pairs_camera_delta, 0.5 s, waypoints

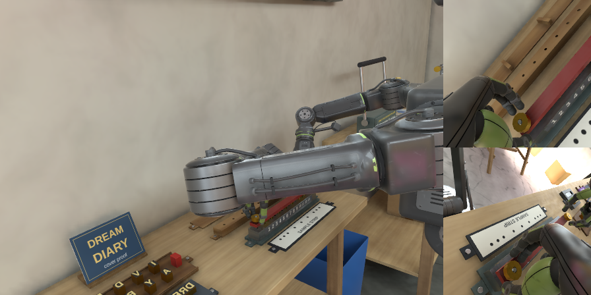R 294 114 1138, 7 95 29, -28 30 -91, 36, tips 15 21 124, 24 73 125, 6 72 125, -10 40 66, -22 40 59. L 96 192 939, 9 95 28, 48 21 -85, 36, tips 15 -21 124, 24 -72 125, 6 -72 125, -10 -40 66, -21 -39 59. Base. Camera 538, -8 -95 -29

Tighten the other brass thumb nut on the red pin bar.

R: position x=+0 y=-1 z=-1 rotation rx=-4.4 ry=-58.4 rz=-18.0 grip=-6 thumb thumb_x=+0 thumb_y=+3 thumb_z=+0 index index_x=+0 index_y=-3 index_z=+0 middle middle_x=+0 middle_y=-2 middle_z=+0 ring ring_x=+0 ring_y=+0 ring_z=+0 little little_x=+0 little_y=+0 little_z=-1 | L: position x=-1 y=-1 z=+0 rotation rx=-5.0 ry=-58.0 rz=-17.2 grip=-20 thumb thumb_x=+0 thumb_y=-9 thumb_z=+0 index index_x=+0 index_y=+9 index_z=+0 middle middle_x=+0 middle_y=+8 middle_z=+0 ring ring_x=+0 ring_y=+0 ring_z=+0 little little_x=+0 little_y=+0 little_z=+0 | base forward=+0 left=+0 turn_left=+0.0
